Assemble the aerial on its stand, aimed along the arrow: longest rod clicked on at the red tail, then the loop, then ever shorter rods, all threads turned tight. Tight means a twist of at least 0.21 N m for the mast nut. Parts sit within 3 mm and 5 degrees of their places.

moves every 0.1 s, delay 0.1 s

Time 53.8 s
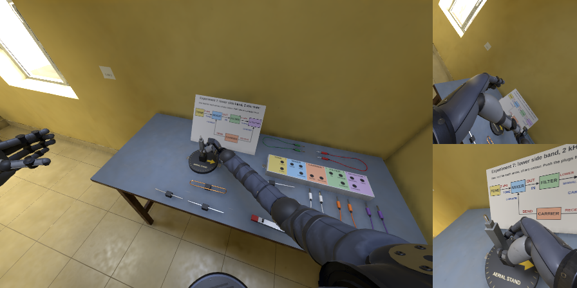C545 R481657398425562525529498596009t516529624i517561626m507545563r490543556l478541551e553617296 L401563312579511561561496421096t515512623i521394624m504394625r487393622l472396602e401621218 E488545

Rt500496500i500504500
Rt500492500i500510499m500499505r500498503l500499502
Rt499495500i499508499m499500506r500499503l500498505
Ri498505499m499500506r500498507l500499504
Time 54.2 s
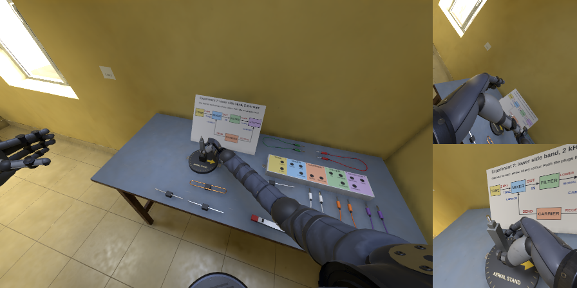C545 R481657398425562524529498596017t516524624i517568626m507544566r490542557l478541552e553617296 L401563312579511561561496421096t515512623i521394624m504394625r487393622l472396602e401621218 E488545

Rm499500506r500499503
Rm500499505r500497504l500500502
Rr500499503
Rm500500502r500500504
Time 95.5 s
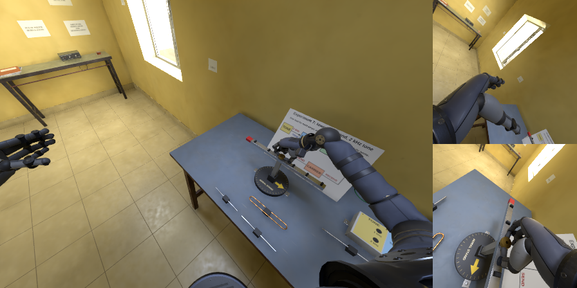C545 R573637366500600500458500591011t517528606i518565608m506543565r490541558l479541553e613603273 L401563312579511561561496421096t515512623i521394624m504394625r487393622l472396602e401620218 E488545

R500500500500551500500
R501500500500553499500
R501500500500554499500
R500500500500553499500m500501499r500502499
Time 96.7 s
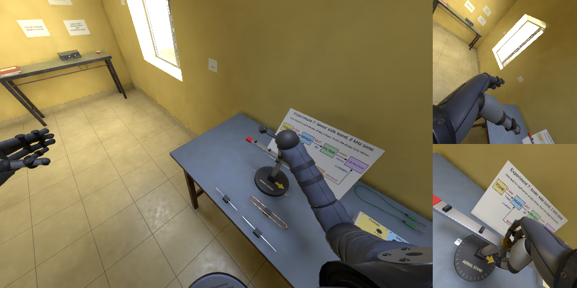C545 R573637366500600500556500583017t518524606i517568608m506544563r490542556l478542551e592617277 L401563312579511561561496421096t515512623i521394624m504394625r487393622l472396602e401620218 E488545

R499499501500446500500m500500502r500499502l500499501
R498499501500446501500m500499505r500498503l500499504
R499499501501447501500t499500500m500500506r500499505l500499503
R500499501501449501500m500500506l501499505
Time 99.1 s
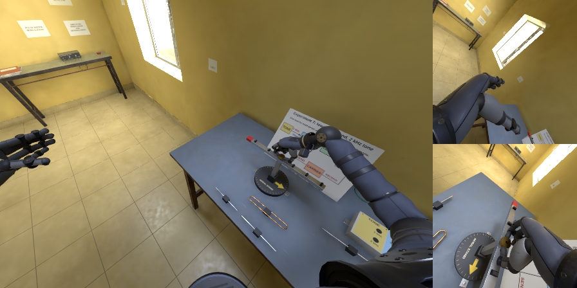C545 R572637366500600500443500582011t517528606i518565608m507544565r490541558l479540553e615599276 L401563312579511561561496421096t515512623i521394624m504394625r487393622l472396602e401620218 E488545

R501500500500554500500i501493498m500501498r499501499l500501499e473529493
R500500500500554499500
R500499500500554499500
R500500500500554499500r500501499l500501499
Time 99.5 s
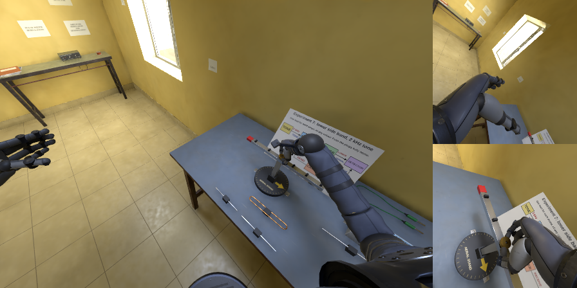C545 R573637366499600499530501595012t517528606i518565608m507545563r490542557l478541552e598615274 L401563312579511561561496421096t515512623i521394624m504394625r487393622l472396602e401621218 E488545

R500500500500554499500
R500500500500553499500
R499499500500541499500
R499499500500520499500
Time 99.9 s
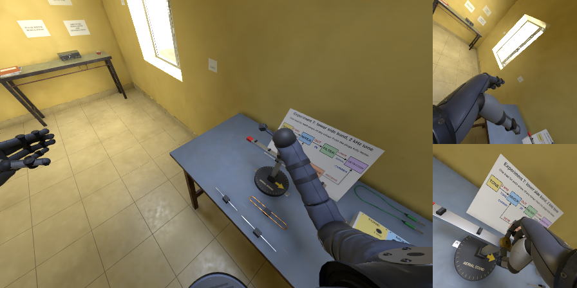C545 R573637366499600500586501551012t517528606i518565608m507545563r490542556l478542551e580620284 L401563312579511561562496421096t515512623i521394624m504394625r487393622l472396602e402621218 E488545

hold
hold
hold
hold
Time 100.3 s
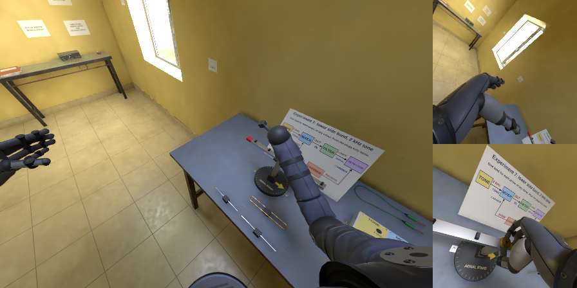C545 R573637366500600500588500547012t517528606i518565608m507545563r490542556l478542551e578620285 L401563312579511561561496421096t515512623i521394624m504394625r487393622l472396602e401621218 E488545

R500500500t501504498i501495498
R500500500500497500500t500501499i500498499
R501500500500480500500t500499500i500501500
R501500500500463500500t500498500i500502500
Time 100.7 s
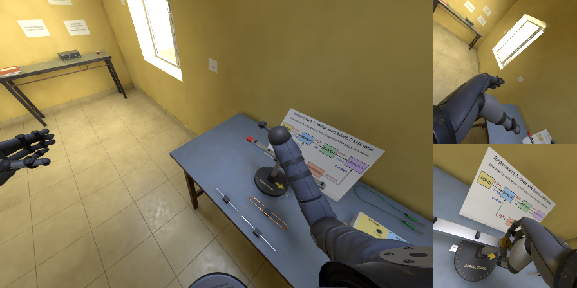C545 R573637366500600500581500558013t518528606i517566608m507545563r490542556l478542551e582620282 L401563312579511561561496421096t515512623i521394624m504394625r487393622l472396602e402620218 E488545

R501500500500455501500t499496500i500503500e542492476
R501501500500453501500t499496500i500503500
R500500501500452500500t499496500
R499499501501452500500t500499500i500502500m500499503r500499502l500499501
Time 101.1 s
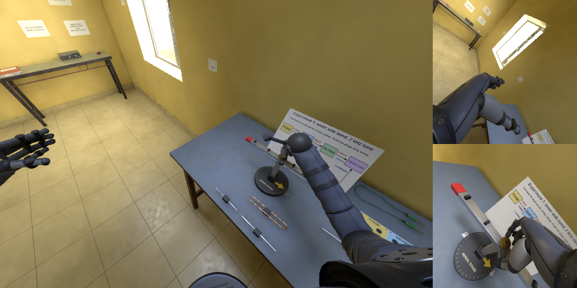C545 R573637366500600499533501594018t517524606i517569608m507545563r490542556l478542551e595617275 L401563312579511561561496421096t515512623i521394624m504394625r487393622l472396602e401620218 E488545

R499499501501453501500m500499506r500499504l501497503
R500500500500453501500m500498507l500499503
R500500500500453501500i499500499m500499507r500499507l501498505
R500499501500453501500m500500506r500499505l500499504e513480513
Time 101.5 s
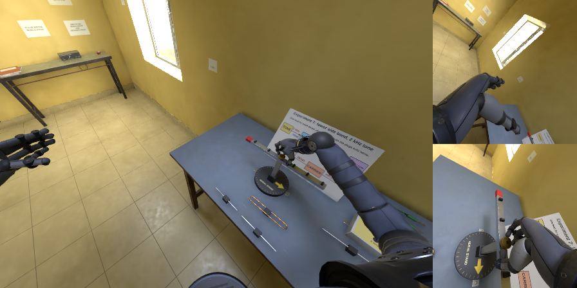C545 R573637366501600499463501593019t517523606i517571608m507543569r490541560l478540554e610606272 L401563312579511561561496421096t515512623i521394624m504394625r487393622l472396602e401620218 E488545

R500499502500453501500r500499505l500500503
R499500501500453501500l500500503
R499500501501453501500r500500502
R499499500501453501500t500504500i500496500
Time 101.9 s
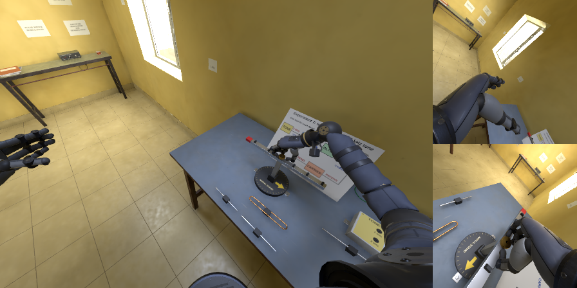C545 R573637366500600500411501545019t517523606i517571607m507543574r490540565l478539558e613598281 L401563312579511561561496421096t515512623i521394624m504394625r487393622l472396602e401620218 E488545

R499499500500453500500t501505500i501495500
R499500500500453500500
R499500500500453500500i500495500
R499499500500456500500t499498500i500499500
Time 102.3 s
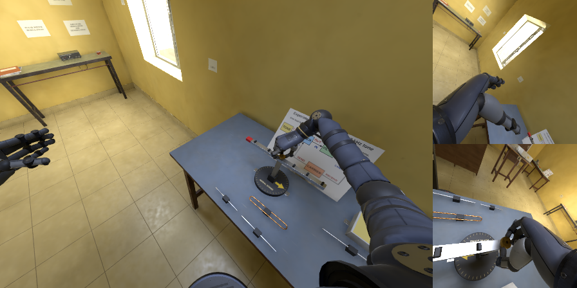C545 R572637366499600500403499475013t518527607i517567608m507543574r490540566l478539559e604594297 L401563312579511561562496421096t515512623i521394624m504394625r487393622l472396602e401620218 E488545

R500499500500473500500t499501499i500497499m500500499r500500498l501500499e487486520
R501500499500495499500t499504498i501495497m500500497r500500497l501500497
R502501499500522499500t500505498
R501501500500543500500t500507498i501494498m500500497r500500497
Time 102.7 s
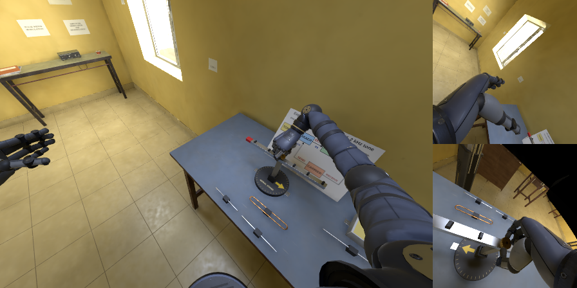C545 R572637366500600500413500451012t517527606i518565607m507543572r490540564l479539557e598589305 L401563312579511561561496421096t515512623i521394624m504394625r487393622l472396602e401620218 E488545

R501500500500551500500t501506498m500500497r500500497l501501498
R502500500500553500500m500500497l501501498
R501500500501554500500i501494498m500500497r500500497l500501498
R501500500501553500500m500500497r500500497l500500498
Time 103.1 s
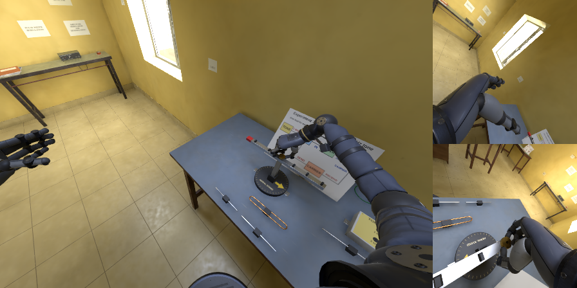C545 R572637367500600499403501525011t517528606i518565607m507543568r490540561l479540555e610594290 L401563312579511561561496421096t515512623i521394624m504394625r487393622l472396602e401620218 E488545

R500500500501552501500e507516464
R500500500501551501500m500500497r500501497l500500498e492527471
R501500500500551500500e487526479
R501500500500551500500
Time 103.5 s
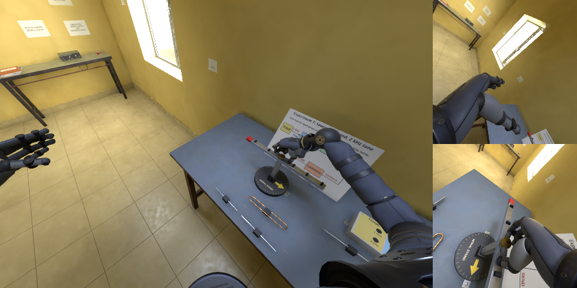C545 R573637366499600500458500591011t517528606i518565607m507543565r490541557l479540552e612603272 L401563312579511561561496421096t515512623i521394624m504394625r487393622l472396602e401620218 E488545

R500500500500551500500m500501498r499501499l500501499
R500500500500552499500
R500500500499553499500
R500500499499554500500r500502499l500501499
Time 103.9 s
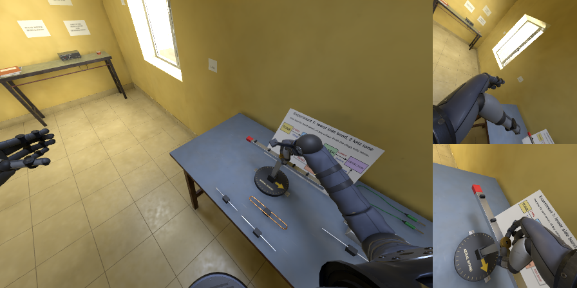C545 R573637366499600500535500594012t517528606i518565607m507544563r490541557l478541551e599614274 L401563312579511561561496421096t515512623i521394624m504394625r487393622l472396602e401620218 E488545

R500500499499554499500
R499500499499552499500t501504499i501494498
R498500500499535499500t500502499i500498499r500499500
R498500500499512499500t500499500i500501500l500499501
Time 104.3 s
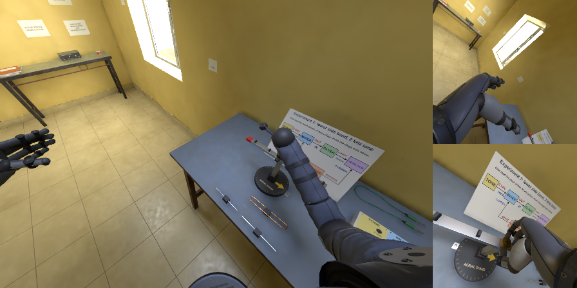C545 R573637366499600501586500551012t517528606i518565608m507544563r490543556l478542551e584619282 L401563312579511561562496421096t515512623i521394624m504394625r487393622l472396602e401620218 E488545

R500500500499484499500t500498500i500502500
R502500499499461500500t500496500i500503500
R502500499500450500500t499496500
R501500500500446500500e548483474
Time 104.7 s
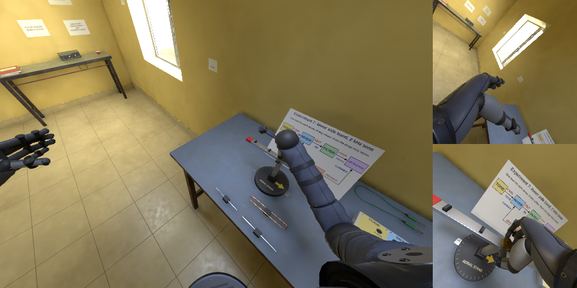C545 R573637366500600500556500583017t517525606i517569608m507544563r490542556l478541551e592618277 L401563312579511561561496421096t515512623i521394624m504394625r487393622l472396602e401620218 E488545

R499500501500446501500i500502500m500500501r500500501l501500501
R498500501500447501500m500499505r500499502
R499500501500447501500m500498507r500499506l501498505
R500499501501448501500m500499507r500499505
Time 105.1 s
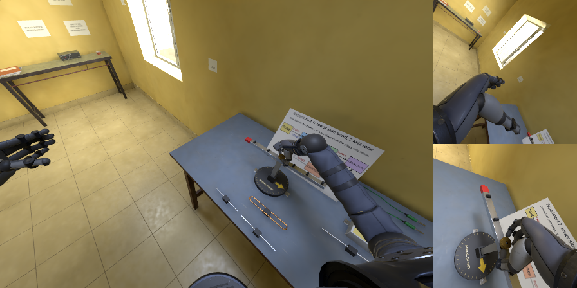C545 R573637366501600499489501599019t516523606i517570608m507544565r490541558l478541552e606610272 L401563312579511561561496421096t515512623i521394624m504394625r487393622l472396602e401621218 E488545

R500499501501449501500m500500506l500499503
R500499501500450501500m500501505r500500502l500500502e505484520
R500499501500449501500r500500502
R498500501500447501500t500501500i499499500r500500504l501500503
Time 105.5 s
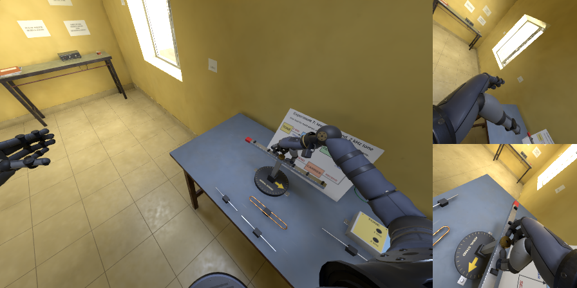C545 R573637366501600500422501563019t516523606i517571608m507543573r490541562l478539557e614599277 L401563312579511561561496421096t515512623i521394624m504394625r487393622l472396602e401620218 E488545

R498499501501447501500t501505500i500495500
R498499500501447501500
R499499500500447500500i501495500
R500499500500448499500t500499500i500498500
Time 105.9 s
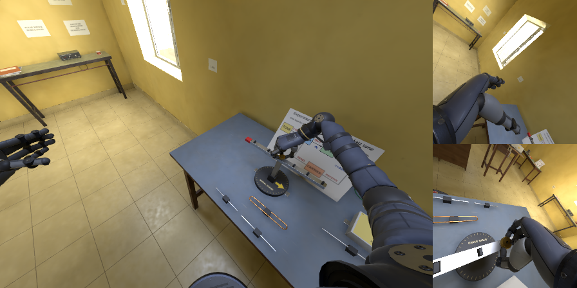C545 R572637366499600500401499487013t517527606i517567608m507544574r490541566l479539559e606594293 L401563312579511561562496421096t515512623i521394624m504394625r487393622l472396602e401620218 E488545

R500499500500462499500t499499499i500497498m500500499r500500499
R500500500500483500500t499502498i501495497m500500497r500500497l500500498
R501500499500510500500t500505498i501494497e510498493
R502500499500536499500m500500497r500500497l501500497
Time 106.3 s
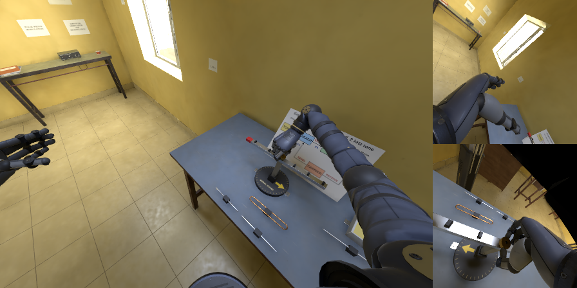C545 R572637366499600500415499447013t517526606i518565607m507544572r490541564l479539558e598589306 L401563312579511561561496421096t515512623i521394624m504394625r487393622l472396602e402620218 E488545

R502500499500549500500t501506499i501494499m500500497r500500497
R502500499500553500500m500500497l501501498
R501500500500554500500m500500497r500500497l500500498
R501500500500554500500i501494498m500500497l500500498e525505457
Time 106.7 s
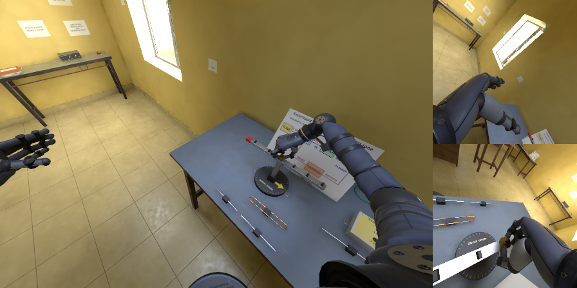C545 R572637366501600500401501517012t517528606i518565608m507544569r490540561l479540556e609593292 L401563312579511561561496421096t515512623i521394624m504394625r487393622l472396602e401621218 E488545

R500500500501553501500e516509461
R499500500501552501500t501505498m500500497r500501497l500501498e497526467
R500500499501552500500e482537474
R501500499500553500500e477534482
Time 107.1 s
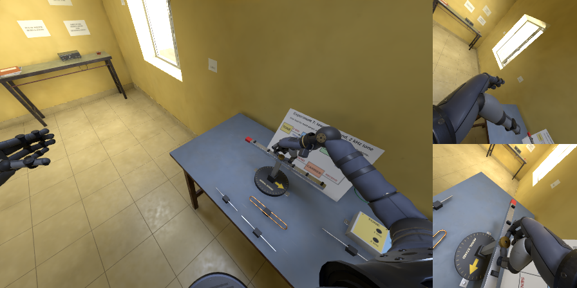C545 R572637366500600499443500582011t517528606i518565608m507544565r490541558l479540553e615599276 L401563312579511561561496421096t515512623i521394624m504394625r487393622l472396602e401620218 E488545

R500500500500554500500m500501498r499501498l500501498
R500500500501554499500
R500500500501554499500
R500500500500554500500
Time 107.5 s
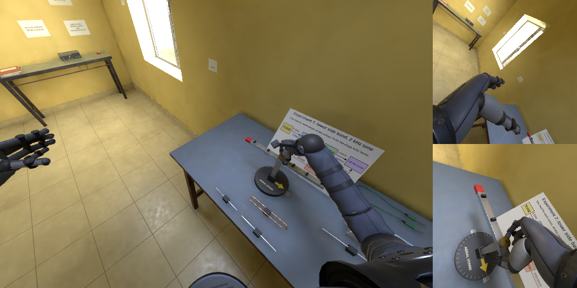C545 R573637366499600500530501596012t517528606i518565608m507545563r490542556l478541551e599615273 L401563312579511561561496421096t515512623i521394624m504394625r487393622l472396602e401620218 E488545

R499500500500554500500
R499500500500554499500
R499499500500542499500
R499499500500520499500
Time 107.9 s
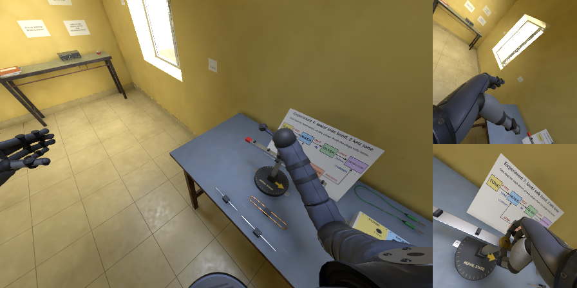C545 R573637366499600500586501551012t517528606i518565608m507545563r490542556l478541551e580620283 L401563312579511561562496421096t515512623i521394624m504394625r487393622l472396602e401620218 E488545

hold
Rt502504498i501495498r500501500
Rt501502499i500497499
Rt501501499m500500502r500501501l501500501
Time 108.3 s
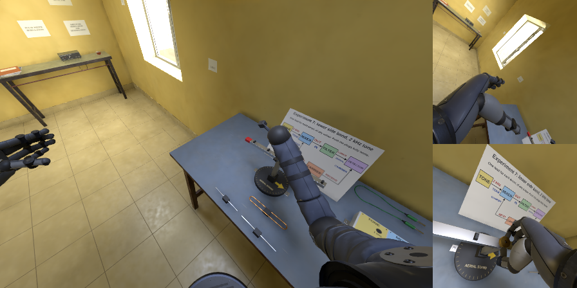C545 R573637366499600500588501547012t517528606i518565608m507545563r490542556l478541551e578620285 L401563312579511561561496421096t515512623i521394624m504394625r487393622l472396602e401621218 E488545

Ri500498500m500500501r500500501l500500501
Rt499500500i501499500m500500499r500499500l499500500
R501500500500488500500t499498500i500501500m500500499l500500499
R501501500500467500500t499497500i500502499r500500499
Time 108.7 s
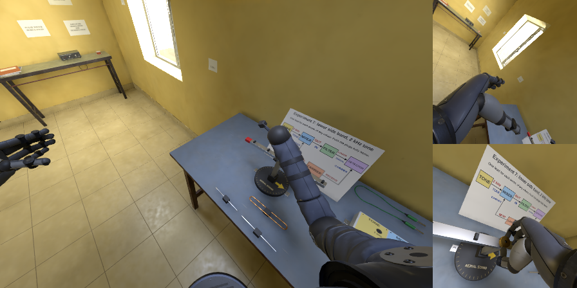C545 R573637366499600500587500549013t517528607i518566609m507545563r490542557l478541552e578620284 L401563312579511561561496421096t515512623i521394624m504394625r487393622l472396602e401620218 E488545

R501501500500452500500t500495501i500503499
R501500500501448500500t500496500i500503499e548486474
R501499501501447501500i500502500
R500500501500447501500t500500499i500502500m500499504r500498503l500500503
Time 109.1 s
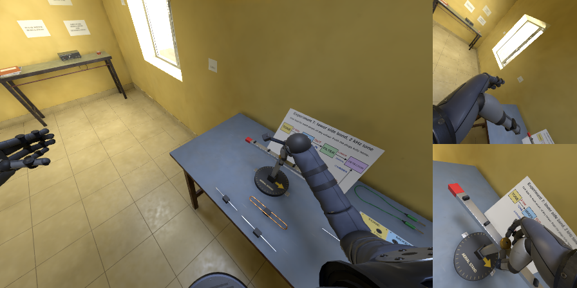C545 R573637366500600500524500597020t517522607i518570607m507545563r490542556l478541551e599615273 L401563312579511561561496421096t515512623i521394624m504394625r487393622l472396602e401620218 E488545

R499500501500447500500i499501500m500500506r500498506l500499503
R499499501501447501500m500500506r500499505l501498506
R500499501501448501500m500500506r500500503l500499504e521474509
R501499501501449501500m500499505r500500502l500500503
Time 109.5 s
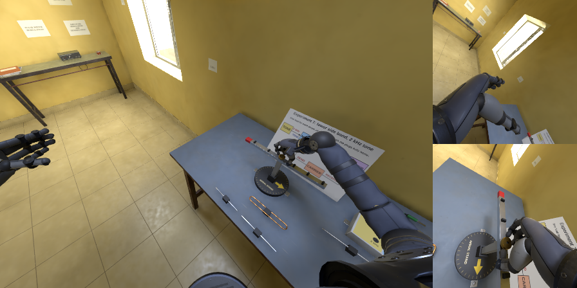C545 R573637366501600500456501590019t517523606i517571608m507544569r490540561l478540555e611605272 L401563312579511561561496421096t515512623i521394624m504394625r487393622l472396602e401620218 E488545

R500500501500449501500r500500502l500500502e498487527
R499499501500448501500m500500502r500500502
R498499501500447501500t501505500i501495500r500500503l501499503
R499499501500447500500r500500503l501499502
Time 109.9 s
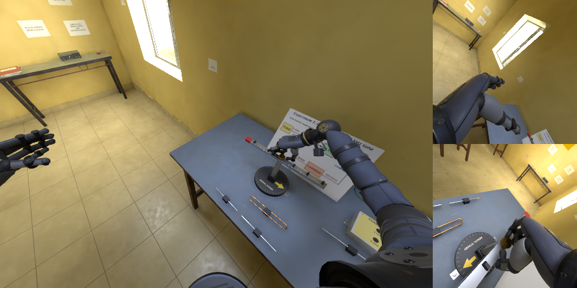C545 R572637366500600500402500522018t517524606i517570608m507544574r490540564l478539558e609597288 L401563312579511561562496421096t515512623i521394624m504394625r487393622l472396602e401620218 E488545

R499500500500447500500
R499500499500447500500t500498500i499500500
R499499499500458500500t499499499i500498499l500500499
R500499500500479500500t499502499i500496498m500500497r500500497l500500498
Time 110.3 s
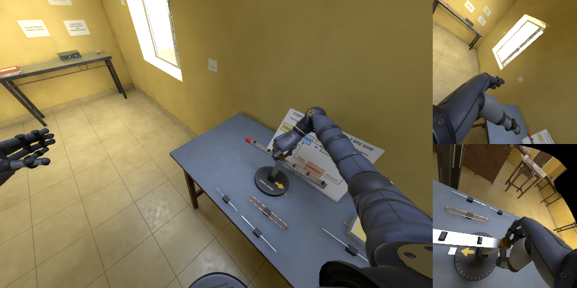C545 R572637366499600500411499455015t518526606i517567608m507544574r490540566l479539560e600592302 L401563312579511561562496421096t515512623i521394624m504394625r487393622l472396602e401620218 E488545

R501500500500504499500t500506498i501493497l501500497e507496497
R502501500500531499500t500504499i501496499m500500497r500500497e524504477
R502501499500548500500i501496499m500500497r500500497l501501497
R502500499500553500500t501504499m500500497r500500497e529515456
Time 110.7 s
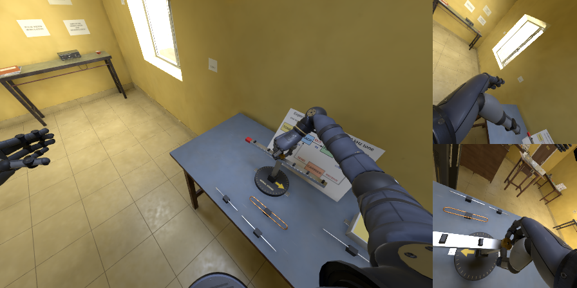C545 R572637366500600500404500473012t517527606i518565607m507544571r490540563l479539557e602590302 L401563312579511561561496421096t515512623i521394624m504394625r487393622l472396602e401620218 E488545

R501500500500553500500t501505499i500495499m500500497l500500498
R501500501501553500500m500500497r500500497l500500498
R501500501501553500500m500500497l500500498e518507461
R500500500500551501500m500500497r500501497l500501498e501521467
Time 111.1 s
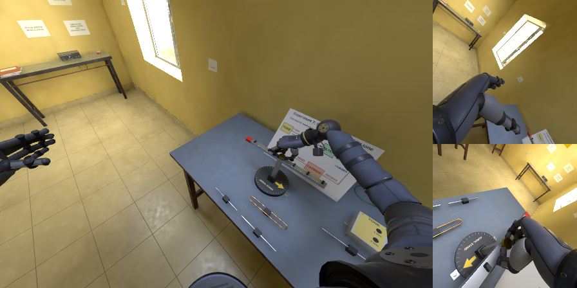C545 R573637366501600500420501560011t517528606i518565607m507544566r490540559l479540554e616596279 L401563312579511561561496421096t515512623i521394624m504394625r487393622l472396602e401620218 E488545

R501500500500551501500m500500497l500501498e491526474
R501501500500551500500
R500501500500551500500m500501498r500501498l500501499e479525492
R501500500500552500500
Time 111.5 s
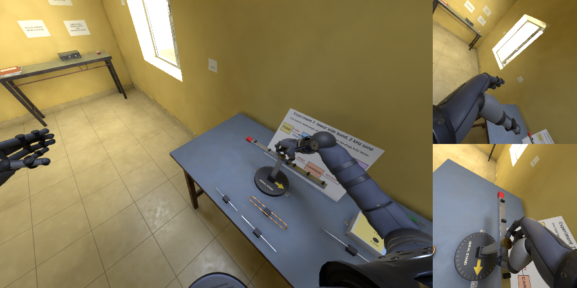C545 R573637366499600500484500599011t517528606i518565607m507544563r490541557l478541552e609607271 L401563312579511561561496421096t515512623i521394624m504394625r487393622l472396602e401621218 E488545

R501500500500553499500
R500501500499553499500r499502499l500501499
R500501500499553500500
R500500499499553500500
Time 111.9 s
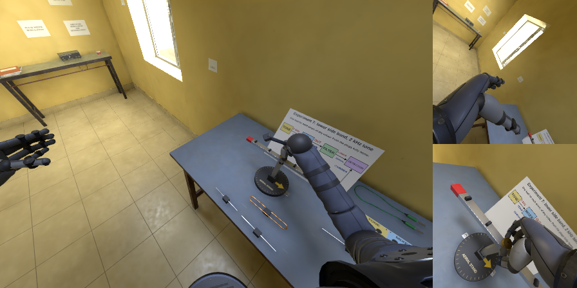C545 R573637366499600501560500580012t517528606i517565608m507545563r490543556l478542551e591618277 L401563312579511561561496421096t515512623i521394624m504394625r487393622l472396602e401621218 E488545

R499500499499547499500t500502499i500496499
R498501499499526499500t500501500i500499500r500499500
R500501499499501499500t500499500i500501500
R502501500499474500500t500497500i500502500
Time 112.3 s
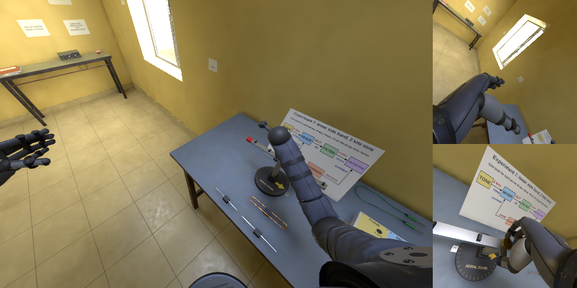C545 R573637366500600501588500548012t517528606i517566608m507545563r490543556l478542551e580620284 L401563312579511561561496421096t515512623i521394624m504394625r487393622l472396602e402620218 E488545

R502501500500455500500t500496501i500503500e542493476
R501500500500448500500t499496501i499503500
R500499501500446500500t499497500
R499499501500446501500i500502500m500499502r500500502l500499501
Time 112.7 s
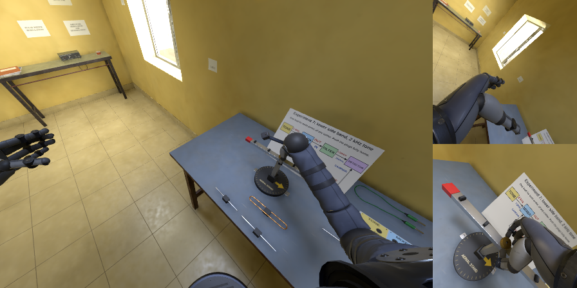C545 R573637366500600499540500592018t517524607i517569608m507545563r490542556l478542551e594616276 L401563312579511561561496421096t515512623i521394624m504394625r487393622l472396602e401620218 E488545

R498499501500447501500t500500499m500499506r500499504l501497503
R499499501501448501500m500498507r500498507l500499504
R500499501501448501500m500499507l501498504
R500499501501449501500m500500506r500500504l501499505
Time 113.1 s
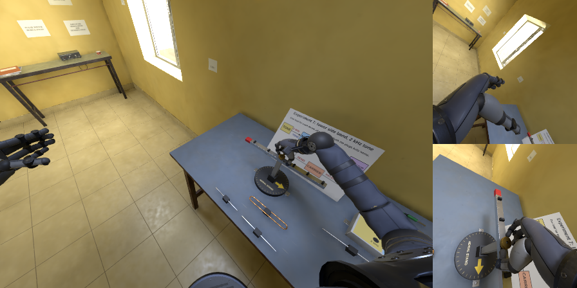C545 R573637366501600499462501593018t517523606i517570608m507543569r490540561l478540554e611605272 L401563312579511561561496421096t515512623i521394624m504394625r487393622l472396602e401620218 E488545

R500499501500449501500t500504500i500495500m499501505r500500504l501499505e500486523
R499499501500448501500t500505500
R498499501500448502500i500495500
R499499501500448501500t500499500i500499499
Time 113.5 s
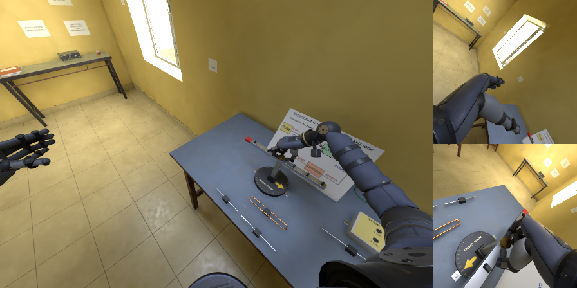C545 R573638366501600500408501539014t517526606i517567608m506544574r490540565l479539559e613597282 L401563312579511561562496421096t515512623i521394624m504394625r487393622l472396602e401620218 E488545

R499499500501451500500t500500499i501497498m500500499
R499499500501469500500t500502498i501495497m501500497r500500497l500500498
R500499500500493500500t500505498i501494498l501500497
R501500499500521500500t500504499i500496499m500500497r500500497
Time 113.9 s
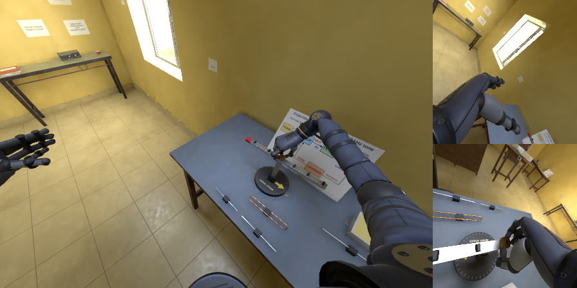C545 R572637366500600500401500483013t517527606i518565607m506544572r490540564l479539559e604593296 L401563312579511561562496421096t515512623i521394624m504394625r487393622l472396602e401620218 E488545

R502500499500543500500t500502500i500497500m500500497r500500497l501501497
R503499499500552500500m500500497r500500497
R502499499500553500500t501502499m500500497l500500498
R500500500500552500500t501503499i501496499m500500497r500501497l500500498e510513464
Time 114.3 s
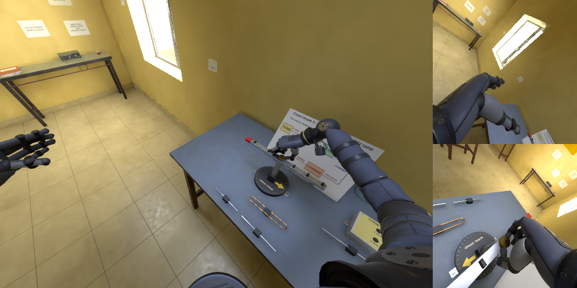C545 R573637367500600500410501544012t516528606i517565608m506544569r490540561l479540555e611596285 L401563312579511561561496421096t515512623i521394624m504394625r487393622l472396602e401621218 E488545

R499500500501551500500t501504498i501495498m500500497l500500498e496523470
R499500500501551500500i501494498m500500497r500501497l500501498
R500499499501551500500m500500497r500501498l500501498e482524487
R500499499501552500500m500501498
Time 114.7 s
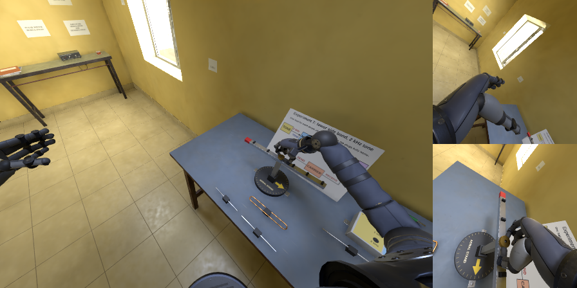C545 R573637366500600499476500597011t517529606i518565608m506544565r490541558l479540552e610606271 L401563312579511561561496421096t515512623i521394624m504394625r487393622l472396602e401620218 E488545

R500499500500553500500m500501498r500501499l500501499
R499499500500554500500
R499499500500554499500
R499499500500554499500r499501499
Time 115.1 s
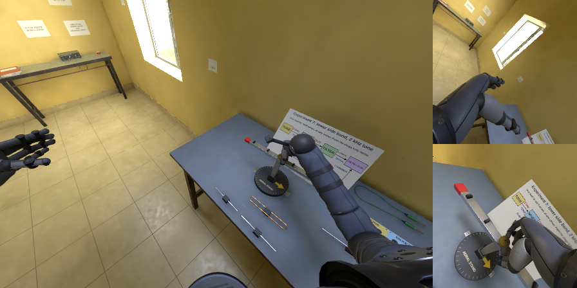C545 R573638366499600500545501589011t517529606i518565608m506545563r490542557l478541551e598615274 L401563312579511561561496421096t515512623i521394624m504394625r487393622l472396602e401621218 E488545

R499499500500552499500
R498499500500535499500
R499499500500514499500
R500499500
